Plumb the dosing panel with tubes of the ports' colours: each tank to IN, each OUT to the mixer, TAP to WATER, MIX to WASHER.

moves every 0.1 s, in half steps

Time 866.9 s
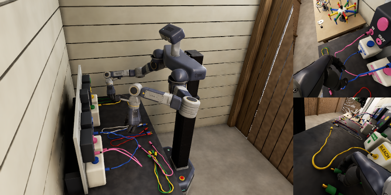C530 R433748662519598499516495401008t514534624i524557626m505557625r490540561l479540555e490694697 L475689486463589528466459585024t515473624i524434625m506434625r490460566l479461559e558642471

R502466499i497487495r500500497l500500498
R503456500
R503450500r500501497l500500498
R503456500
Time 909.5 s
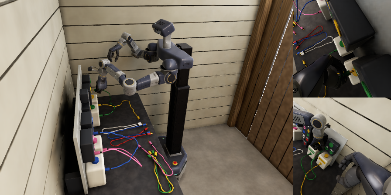C530 R433657676491596474415478452024t515528624i523566625m507567625r490540566l479539560e482666756 L406696613457576549478438575008t515466624i524442626m507443625r490457556l478458551e476659557

L488498495500500500500
L490494495502500493500
L490492495504502486500
L492492497503502485500
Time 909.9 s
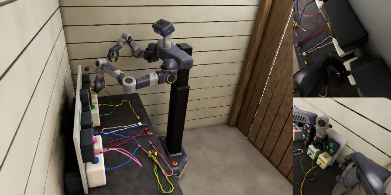C530 R433657676490596474415478452024t515528624i523566625m507567625r490540566l479539560e482666756 L404695612463578551474439575008t514466624i524442626m507443625r490457556l478458551e474658560

L492492497502502487500t502483494i498510496m499509496r499499500
L495494497t503481494i498511496
Lt503479493i498512496m499510495
hold
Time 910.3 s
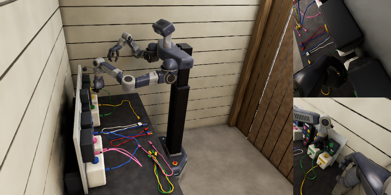C530 R433657676490596474415478452024t515528624i523566625m507567625r490540566l479539560e482666756 L403695612467579552472439574008t514465624i525442626m507443625r490457556l478458551e473656563

Lm499511495
Lt503476491i497514495m499513494
L492498497t504474489i496515494m498514493
L488498495m498514493
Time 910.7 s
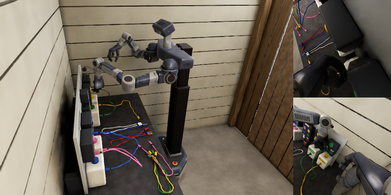C530 R433657676490596474415478452024t515528624i523566625m507567625r490540566l479539560e482666756 L403695612467579552472439574007t514465624i525442626m507443626r490457556l478458551e473656563

L484498493t504473489i496516494
L484500493
L488500495
hold
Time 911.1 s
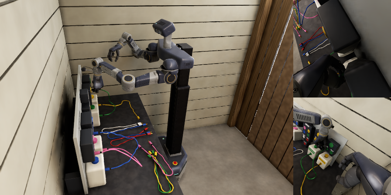C530 R433657676490596474415478452024t515528624i523566625m507567625r490540566l479539560e482666756 L402695611468579552472439574007t512465624i523442626m505443626r490457556l478458551e473656564

hold
hold
L499500498t506471487i497518493m500517492
L507500499500500500500e503498492
L507498499t505478492i499512495m500511494r500501502l500501501e503492492
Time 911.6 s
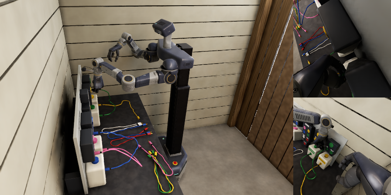C530 R433657676491596474415478452024t515528624i523566625m507567625r490540566l479539560e482666756 L402695611468579552472439574007t513465624i522443626m507444626r490457556l478458551e473656563

L504498499t503493498i501501498m499500498r500501503l501501503e502494496
Lt502504500i501494499m500493499r500503508l501503506
Lt502506500i500494499m500493499l501502507
Li500494500m500494500
